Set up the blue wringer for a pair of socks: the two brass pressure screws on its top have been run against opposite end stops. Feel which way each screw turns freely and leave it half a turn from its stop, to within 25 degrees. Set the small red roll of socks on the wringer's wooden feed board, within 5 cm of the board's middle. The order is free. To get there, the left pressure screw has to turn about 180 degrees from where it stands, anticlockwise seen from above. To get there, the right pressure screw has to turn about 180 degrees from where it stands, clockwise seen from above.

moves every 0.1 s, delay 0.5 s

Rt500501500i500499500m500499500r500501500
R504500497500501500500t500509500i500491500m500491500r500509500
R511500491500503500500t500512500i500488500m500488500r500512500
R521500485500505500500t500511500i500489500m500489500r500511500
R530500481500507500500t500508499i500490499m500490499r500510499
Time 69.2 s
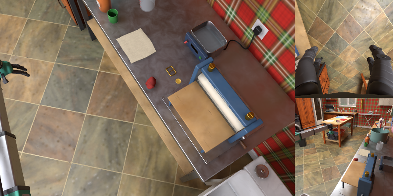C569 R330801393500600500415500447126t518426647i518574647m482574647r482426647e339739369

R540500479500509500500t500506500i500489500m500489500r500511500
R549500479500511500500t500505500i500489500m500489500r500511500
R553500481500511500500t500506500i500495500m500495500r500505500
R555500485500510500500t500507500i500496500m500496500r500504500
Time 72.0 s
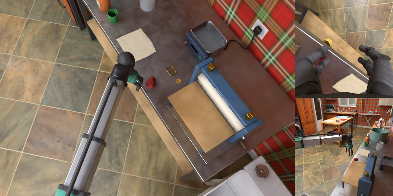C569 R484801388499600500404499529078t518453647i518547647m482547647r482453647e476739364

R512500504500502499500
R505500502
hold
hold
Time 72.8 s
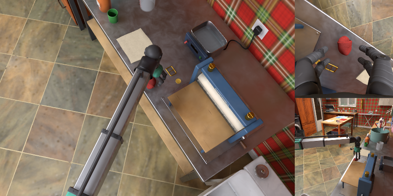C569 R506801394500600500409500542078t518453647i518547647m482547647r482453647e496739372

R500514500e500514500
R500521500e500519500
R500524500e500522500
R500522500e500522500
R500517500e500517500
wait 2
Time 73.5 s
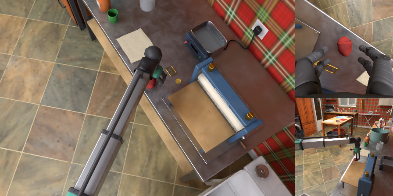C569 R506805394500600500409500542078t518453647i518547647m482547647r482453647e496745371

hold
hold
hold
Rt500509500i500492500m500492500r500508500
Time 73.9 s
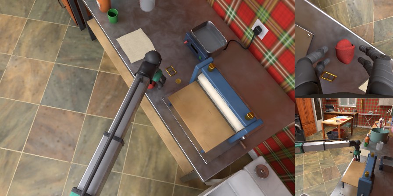C569 R506814394500600500409500542078t518453647i518547647m482547647r482453647e496752371

Rt500513500i500488500m500488500r500512500
Rt500512500i500488500m500488500r500512500
Rt500512500i500488500m500488500r500512500
Rt500512500i500488500m500488500r500512500
Rt500512500i500488500m500488500r500512500
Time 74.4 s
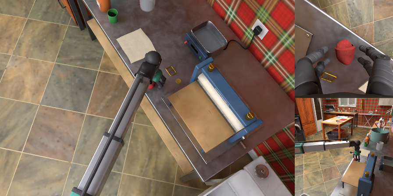C569 R506813394500600500409500542078t518453647i518547647m482547647r482453647e496752372

Rt500502499i500496499m500497499r500503499
Rt500507497i500488496m500492497r500507497
Rt500512496i500480494m500484495r500513495
Rt500513496i500483495m500486496
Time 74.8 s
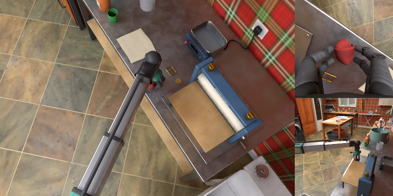C569 R506813394500600500409500542046t518470647i518532647m482531647r482469647e496752371

Rt500514496i500482495m500487496r500513496
Ri500484495
hold
hold
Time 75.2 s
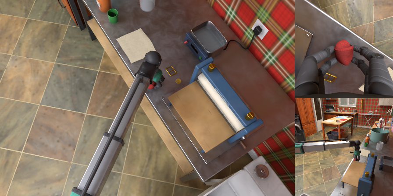C569 R506813394500600500409500542042t518471646i518529646m482526646r482475645e496752372

R500498500
R500493500e500493500
R500486500e500486500
R500479500e500481500
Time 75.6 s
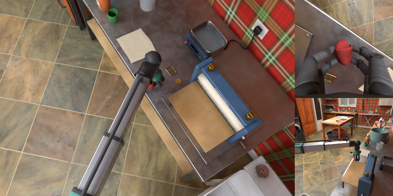C569 R506813394500600500409500542038t519473646i518527645m482524645r482477645e496752371

R500473500e500478500
R500472500e500478500
R500472500e500479500
R500473500e500479500
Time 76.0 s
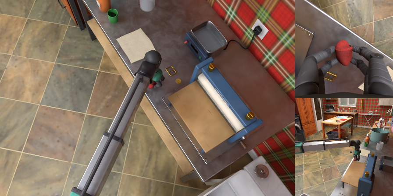C569 R506810394500600500409500542038t519473646i518527645m482524645r482477645e496749372

R500472500e500479500
R500472500e500479500
R500472500e500479500
R500474500e500479500
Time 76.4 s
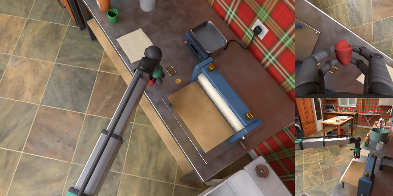C569 R506800394500600500409500542037t519473646i518526645m482524645r482477645e496739372

R500479500e500479500
R500488500e500488500
hold
R500501500
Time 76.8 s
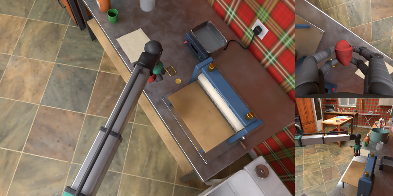C569 R506790394500600500409500542038t519473646i518526645m482524645r482477645e496729372

hold
hold
R503500497497503501500i500486497m500490498r500510497
R506499494495507503500
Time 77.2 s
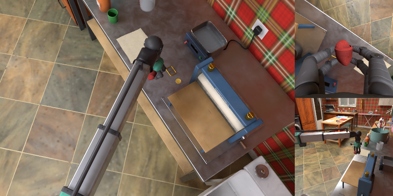C569 R506784394500600500409500542038t519473646i518526645m482524645r482477645e496723372

R509499491492511505500
R512498488490514506500t500510497i500489498m500493499r500507499
R517496485489517508500t500508497i500492498m500496499r500503499
R521494481489521509500
R522493478490523509500r500504499
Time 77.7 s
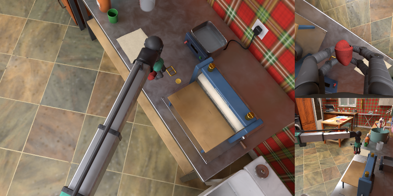C569 R507785393499600497411500545038t519473646i518527645m482524645r482477645e499723372

R523493477492524509500t500510497i500489497m500493498r500506498
R524494477495525507500t500512497i500487497m500491498r500509498
R525495476497526505500t500513496i500485496m500489497r500511497
R525497475498526503500r500510497
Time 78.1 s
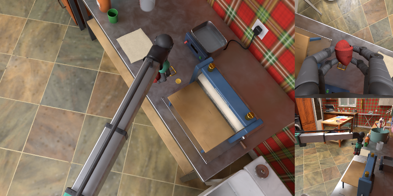C569 R513783387486598484424499565039t519472646i518527646m482525645r482477645e513723374

R525499475499526502500
R525500476500527501500
R525500477500527500500
R525500477500526499500
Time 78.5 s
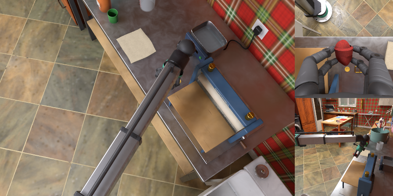C569 R523780377468593483454500589039t519473646i518527645m482525645r482477645e532723364

R526500477500526499500
R526499478500527500500
R526500479500527500500
R526500479500527499500
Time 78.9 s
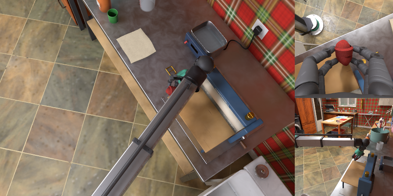C569 R534780366461592498494500600038t519473646i518527645m482524645r482478645e544723346

R525501480500527499500
R525502482498526498500
R525505484496525495500
R521508487492522491500
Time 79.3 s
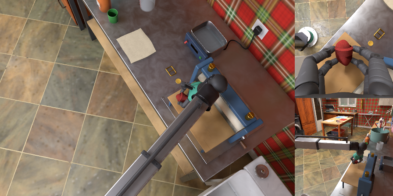C569 R546780356463592513535500594038t519473646i518527645m482524645r482478645e552723328

R518509490487519489500
R511508495485512489500
R504506499486505490500
R500503501489502492500
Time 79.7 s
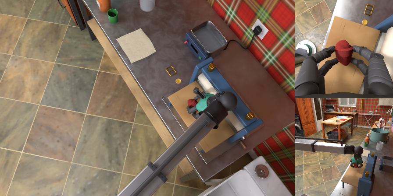C569 R557780348474593524570501572038t519473646i518527645m482524645r482478645e555723315

R500501501492501495500
R500500500495500498500
hold
hold
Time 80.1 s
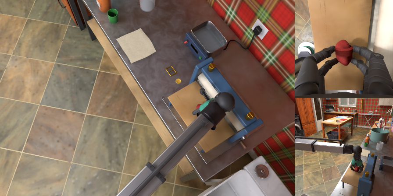C569 R564784344493599510585500553038t519473646i518527645m482524645r482478645e550723321

hold
R500500501t500507498i500492499m500495499r500504499
Rt500499500i500499500m500499500r500501500
Rt500498500i500501500m500501500r500499500
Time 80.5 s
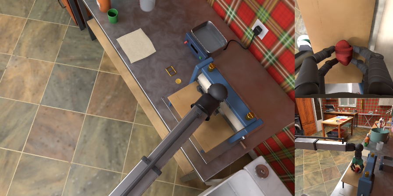C569 R565785344500600500585500552038t519473646i518527645m482524645r482478645e548723326

Rt500498500i500503500m500503500r500497500
Rt500497500i500504500m500504500r500497500
Rt500493500i500508500m500510500r500489500
Rt500493501m500509501r500489501
Ri500506501m500508501
Ri500502501r500495501
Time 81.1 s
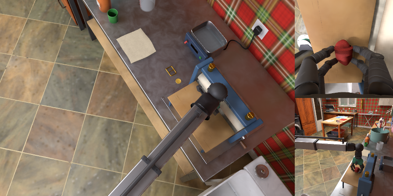C569 R565785344500600500585500552043t519470646i518529646m482526646r482475645e548723326

hold
hold
Rt499500500
hold
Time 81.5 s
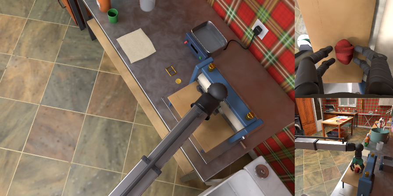C569 R565785344500600500585500552057t519463647i518536646m482535646r482465646e548723326

hold
R500500499504500502500
R500499498508500505500
R501497496512499507500
R502495495515498509500
R504490492519497512500
R505484489522496514500
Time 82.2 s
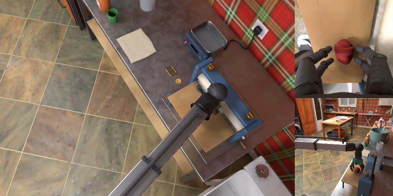C569 R565785344499600501585500552058t518463647i518537647m482537647r482463647e548723324

R506478486523494514500
R508473485523493514500
R511469484522492515500
R513465483522492514500
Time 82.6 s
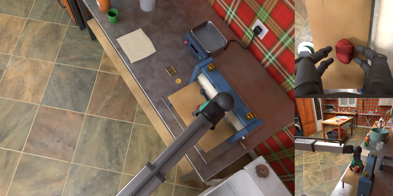C569 R565783343487597521584500554058t518463647i518537647m482537647r482463647e556723310

R517461483522491514500
R521458483522490514500
R528458485521489513500
R534460487519489512500
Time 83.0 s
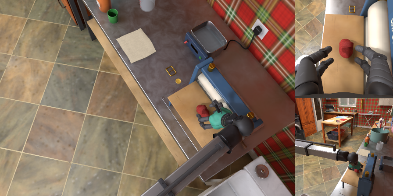C569 R567772337465579550579497561058t518463647i518537647m482537647r482463647e571723290

R542466493516490510500
R546474499512491507500
R544485504508493504500
R537493508504495501500
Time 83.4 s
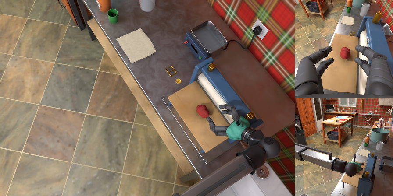C569 R575754330443550565571490570058t518463647i518537647m482537647r482463647e591723277

R527498508502497500500
R518500506
R509501503500499499500
R503501501
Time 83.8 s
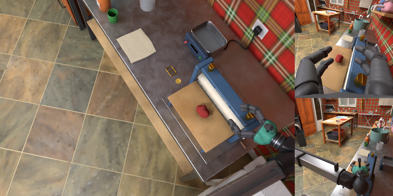C569 R593740327429528564562482576058t518463647i518537647m482537647r482463647e617723278

hold
hold
R499504500499500499500
R498508500497499497500
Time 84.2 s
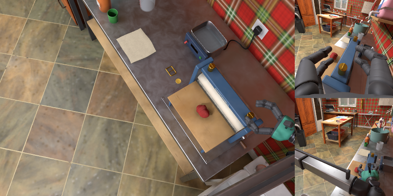C569 R604739330426526562559480578058t518463647i518537647m482537647r482463647e627723282

R497512500496498495500
R497515500495498494500
R498515500495498494500
R499513501496498495500
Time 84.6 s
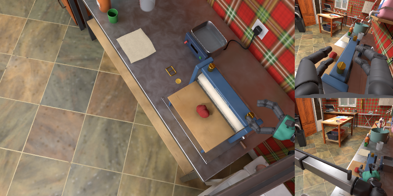C569 R604740330426528561558480579058t518463647i518537647m482537647r482463647e627723282

R500509501497499496500
R500506500498499497500
hold
R500501500
